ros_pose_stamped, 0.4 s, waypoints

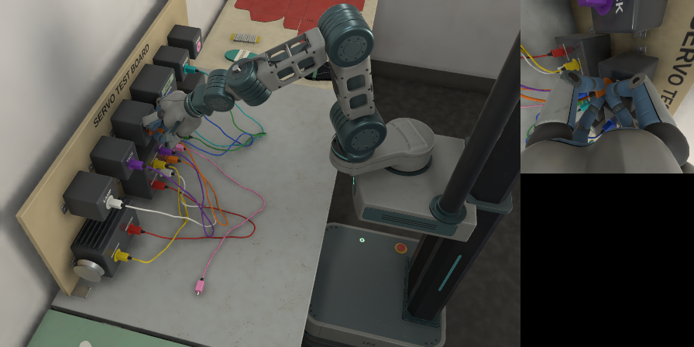R 689 176 1050, 72 -10 -69, 40 -75 52, 9, tips 0 -20 154, 8 0 150, 0 8 149, -19 0 154. Base. Camera 223 992 1932, 15 -63 -76, -97 -24 1
pose: {position: {x: 0.6886, y: 0.1757, z: 1.0495}, orientation: {x: 0.868, y: 0.303, z: 0.351, w: 0.179}}
gripper: {position: 0.0087}
thumb: {thumb_x: 0.0000, thumb_y: -0.0198, thumb_z: 0.1542}
index: {index_x: 0.0084, index_y: 0.0000, index_z: 0.1496}
middle: {middle_x: 0.0000, middle_y: 0.0079, middle_z: 0.1494}
ring: {ring_x: -0.0187, ring_y: 0.0000, ring_z: 0.1539}
base: {forward: 0.0000, left: 0.0000, turn_left: 0.000}

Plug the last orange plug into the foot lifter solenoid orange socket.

pose: {position: {x: 0.6938, y: 0.1753, z: 1.0521}, orientation: {x: 0.813, y: 0.277, z: 0.463, w: 0.219}}
gripper: {position: 0.0000}
thumb: {thumb_x: 0.0010, thumb_y: 0.0098, thumb_z: 0.1336}
index: {index_x: -0.0232, index_y: 0.0000, index_z: 0.1207}
middle: {middle_x: 0.0000, middle_y: -0.0227, middle_z: 0.1206}
ring: {ring_x: 0.0240, ring_y: -0.0020, ring_z: 0.1171}
base: {forward: 0.0001, left: 0.0000, turn_left: 0.000}
